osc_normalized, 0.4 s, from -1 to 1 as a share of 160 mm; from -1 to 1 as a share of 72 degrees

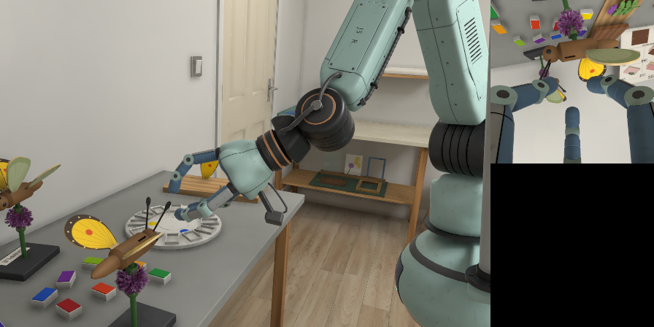R 349 428 1053, 75 35 -57, 7 80 59, 38, tips 0 -27 147, 24 14 147, -23 14 147. Base. Camera -31 902 1299, 48 -83 -29, -86 -51 4

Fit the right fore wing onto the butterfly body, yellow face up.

[0.309, -0.607, 0.105, 0.149, 0.176, -0.172, 0.46, 0.000, 0.000, 0.000, 0.000, 0.000, 0.000, 0.000, 0.000, 0.000, 0.000, 0.000, 0.000]
